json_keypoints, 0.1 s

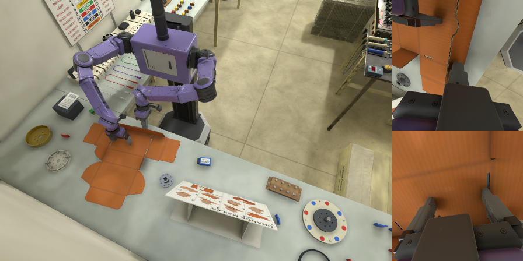R 557 -86 15, 1 0 -100, 10 -100 0, 94. L 455 27 71, 34 3 -94, -93 -10 -34, 0. Base. Camera 967 559 1105, -48 -21 -85, -35 94 -3
{"right": {"points": [556.2, -86.2, 134.9, 551.7, -29.5, 14.9, 563.0, -142.7, 14.9]}, "left": {"points": [414.1, 23.5, 183.7, 445.6, 26.1, 67.5, 464.3, 28.1, 74.4]}, "base": [0.0, 0.0, 0.000]}

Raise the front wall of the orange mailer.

{"right": {"points": [556.3, -87.3, 124.8, 550.7, -30.6, 4.8, 562.7, -144.0, 4.9]}, "left": {"points": [440.4, 26.4, 168.7, 471.8, 29.4, 52.4, 490.5, 31.5, 59.2]}}
